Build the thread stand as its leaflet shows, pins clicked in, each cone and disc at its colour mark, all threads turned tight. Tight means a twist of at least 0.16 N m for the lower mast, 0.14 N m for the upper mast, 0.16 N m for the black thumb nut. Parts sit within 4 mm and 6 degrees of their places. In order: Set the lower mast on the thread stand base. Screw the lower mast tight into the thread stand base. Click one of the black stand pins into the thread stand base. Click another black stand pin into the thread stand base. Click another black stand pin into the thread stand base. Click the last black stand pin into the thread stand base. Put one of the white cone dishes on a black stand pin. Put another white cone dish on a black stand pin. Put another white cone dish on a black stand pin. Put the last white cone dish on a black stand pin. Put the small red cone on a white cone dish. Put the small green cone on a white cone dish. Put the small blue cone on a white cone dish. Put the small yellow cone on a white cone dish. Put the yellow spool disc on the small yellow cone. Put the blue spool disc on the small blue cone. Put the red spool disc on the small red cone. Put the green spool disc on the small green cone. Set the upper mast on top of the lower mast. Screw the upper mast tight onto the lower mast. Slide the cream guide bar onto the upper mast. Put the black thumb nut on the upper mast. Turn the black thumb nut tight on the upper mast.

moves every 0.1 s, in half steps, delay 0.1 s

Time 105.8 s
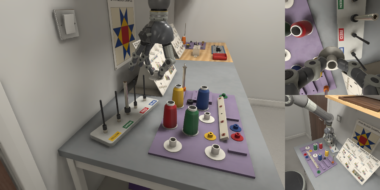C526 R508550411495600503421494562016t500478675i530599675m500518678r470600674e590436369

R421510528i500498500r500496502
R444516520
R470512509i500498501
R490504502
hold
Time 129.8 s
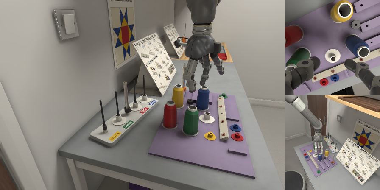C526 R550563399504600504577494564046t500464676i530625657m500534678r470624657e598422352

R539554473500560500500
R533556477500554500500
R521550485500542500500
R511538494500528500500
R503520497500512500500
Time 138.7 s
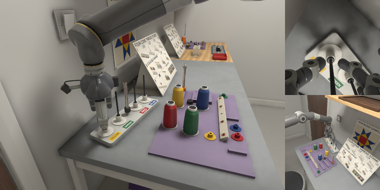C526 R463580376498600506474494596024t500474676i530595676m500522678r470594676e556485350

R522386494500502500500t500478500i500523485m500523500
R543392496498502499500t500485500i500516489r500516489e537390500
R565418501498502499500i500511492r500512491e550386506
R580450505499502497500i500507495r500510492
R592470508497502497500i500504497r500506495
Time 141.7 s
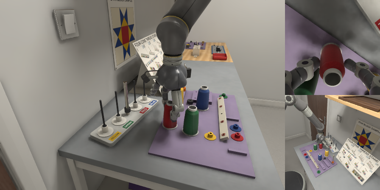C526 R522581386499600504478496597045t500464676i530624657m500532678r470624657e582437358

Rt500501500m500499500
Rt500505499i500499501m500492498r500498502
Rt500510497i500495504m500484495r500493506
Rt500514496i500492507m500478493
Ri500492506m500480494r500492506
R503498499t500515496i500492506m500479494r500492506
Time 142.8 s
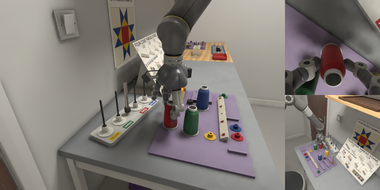C526 R522581386499600504478496597040t500467676i530607670m500530678r470607670e582437358

R494462504i500493504r500492504
R485436515
R470414531500498500500e523480507
R455404546i500498501m500479493r500496501
R444406557499496497500
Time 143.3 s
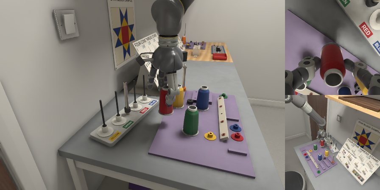C526 R517565390498600504477496597040t500467676i530599675m500530678r470597675e587433357

R435414562
R429422566500498500500
R430436568500498500500
R433452567500496500500
R438472559
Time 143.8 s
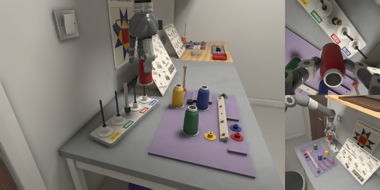C526 R499544408499600503474497597040t500467676i530598675m500530678r470594676e583439363

R450494546
R467508532
R486510514
R497502503
hold
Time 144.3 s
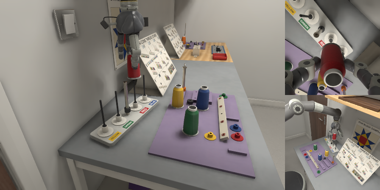C526 R489543417500600503474497596040t500467676i530598675m500530678r470594676e575453369

hold
R500516500
R498530499
R497540501
R496544500
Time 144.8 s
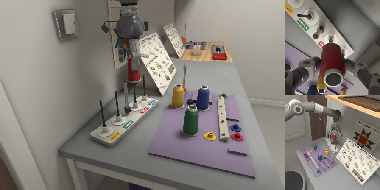C526 R489547417499600503474497596040t500467676i530598675m500530678r470594676e574454369

R498548499
R498550499
R500550500
R500552500
R500550500
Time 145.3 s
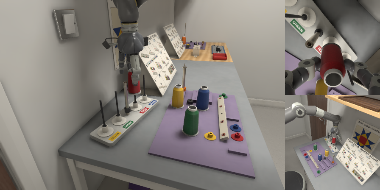C526 R489561417500600503474497596040t500467676i530598675m500530678r470594676e572460370

R500548500
R502546501
R503542499
R500534500
R498526499
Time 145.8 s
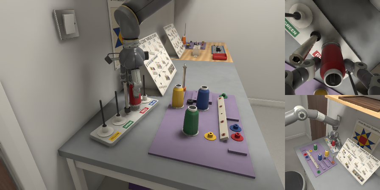C526 R489574417500600503474497596040t500467676i530598675m500530678r470594676e570466372

R500520500
R500512500
R500504500
hold
hold
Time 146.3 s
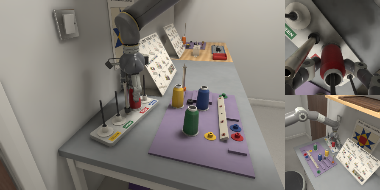C526 R489578417499600504474496596040t500467676i530598675m500530678r470594676e569469372

hold
Rt500507498m500489497
R500500500500498500500t500501500m500499500
Rt500498500m500501500
R500496500500500500500t500497500m500502500
R500476500t500496500m500503500
R498452499t500492500i500508496m500508500r500509496
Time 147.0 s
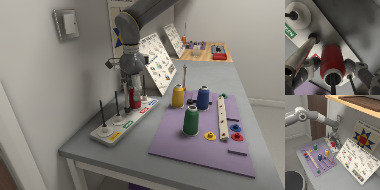C526 R489578417499600504473496596044t500465676i530598675m500532678r470594676e569468372

R501422492500496500500t500487500i500515491m500514500r500519490
R508406482500494500500t500489500i500515490r500518490
R530410460500492500500i500513491r500516490e539412479
R553430442500490500500i500513490r500513491
R570456432498490499500i500511492r500511492
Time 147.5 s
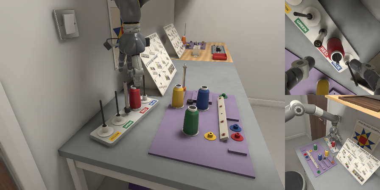C526 R491558412498600504469496595069t500453676i530613666m500545678r470613666e575453368

R579478425499490497500i500507494r500507494
R588496424499490497500
R594506425499490497500i500502498
R597514430499490497500r500504496
R594520431499490497500i500504496
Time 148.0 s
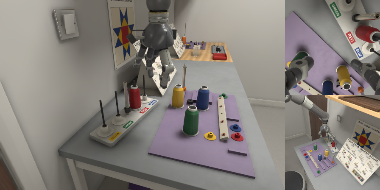C526 R513552393497600504460495591071t500452676i530622660m500546678r470621660e591429358

R590530436499490497500r500505496
R585538442498492499500r500505496
R565540460498494499500i500504496r500503497
R539536479499496497500
R517524490
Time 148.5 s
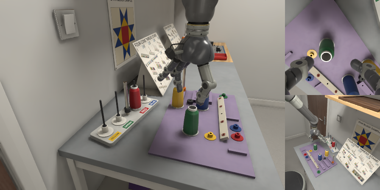C526 R537561377497600504452495588071t500451676i530622660m500546678r470625657e602419351

hold
hold
Rr500504496
R500502500t500503500i500503497m500497500r500503497
R500516500t500505500m500495500
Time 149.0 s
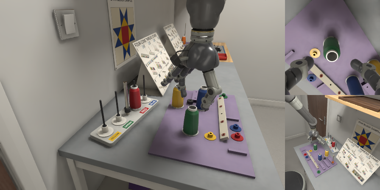C526 R539564375498600503452496588071t500451676i530622660m500546678r470622659e601420352

R500532500
R499544502t500505500m500495500r500503497
R500550500t500505500m500495500
R500548500t500505500m500495500
R500544500t500505500m500495500
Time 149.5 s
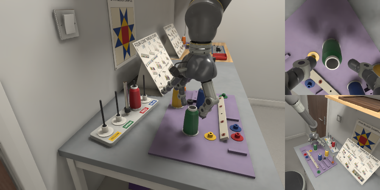C526 R539573375499600503452497588060t500457676i530621660m500540678r470621660e595424354

R500534500t500505500m500495500
R500524500t500505500m500495500
R500512500t500505500m500495500
Rt500505500m500495500
Rt500505500m500495500
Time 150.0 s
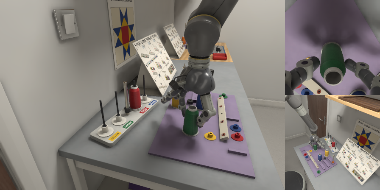C526 R539581376498600503452496588046t500463676i530621660m500533678r470621660e590429356

Rt500505500m500495500
Rt500503499i500503497m500496499
Rt500508497i500501499m500488496r500501499
Ri500499501m500486496r500499501
Rt500503499i500501500m500495499
R500498500t500499501m500502501r500502499
R500488500t500497501i500502498m500503501
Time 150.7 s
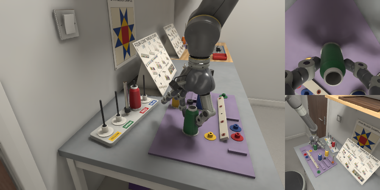C526 R539581376498600503452496588040t500467676i530619662m500530678r470619662e590429355

R500474500t500496500m500504500
R500464500t500495500m500505500
R503460499t500490500i500504496m500511500r500503497
R502460501t500488500i500506495m500513500r500504497
R500460500i500505496r500504496
